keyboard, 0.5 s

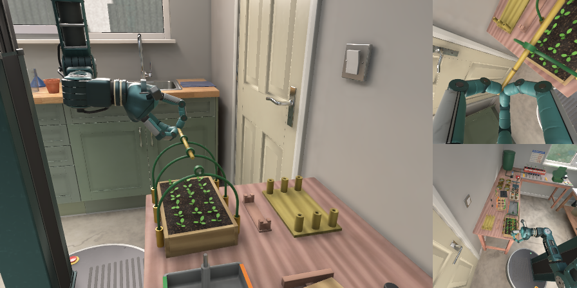R -95 226 682, 68 70 19, -68 71 -18, 2, tips 0 -15 136, 6 4 136, -5 3 137. Camera 374, 0 35 94, 100 0 0

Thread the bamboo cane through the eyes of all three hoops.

> d5 r1 s29 k5 j19 x2
